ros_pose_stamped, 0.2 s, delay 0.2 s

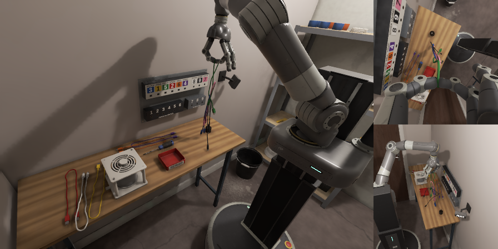R 98 -505 1334, 5 4 -100, -32 95 2, 0, tips 0 -8 155, 30 94 177, 0 13 157, -30 94 177. Base. Camera 784 146 1562, -53 -64 -55, -80 60 7
pose: {position: {x: 0.0981, y: -0.5053, z: 1.3345}, orientation: {x: -0.161, y: 0.987, z: 0.015, w: 0.025}}
gripper: {position: 0.0000}
thumb: {thumb_x: 0.0000, thumb_y: -0.0076, thumb_z: 0.1552}
index: {index_x: 0.0303, index_y: 0.0943, index_z: 0.1765}
middle: {middle_x: 0.0000, middle_y: 0.0131, middle_z: 0.1573}
ring: {ring_x: -0.0303, ring_y: 0.0943, ring_z: 0.1765}
base: {forward: 0.0000, left: 0.0000, turn_left: 0.000}

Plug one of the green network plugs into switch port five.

pose: {position: {x: 0.0967, y: -0.5058, z: 1.3369}, orientation: {x: -0.108, y: 0.994, z: 0.017, w: 0.027}}
gripper: {position: 0.0004}
thumb: {thumb_x: 0.0000, thumb_y: 0.0097, thumb_z: 0.1438}
index: {index_x: 0.0303, index_y: 0.0942, index_z: 0.1766}
middle: {middle_x: 0.0000, middle_y: -0.0155, middle_z: 0.1389}
ring: {ring_x: -0.0303, ring_y: 0.0942, ring_z: 0.1766}
